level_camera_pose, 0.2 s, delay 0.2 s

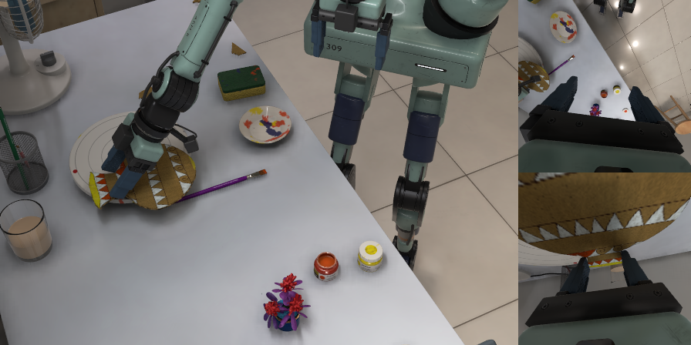R -303 1078 945, -58 79 -21, 34 0 -94, 59. L 121 835 996, 0 100 0, 94 0 -35, 94. Camera 1910, -2 75 66, 100 3 0
R424769486442579479534500406059 L530709499500600500594500465094

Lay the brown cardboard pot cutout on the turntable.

R414771507439579491514500401056
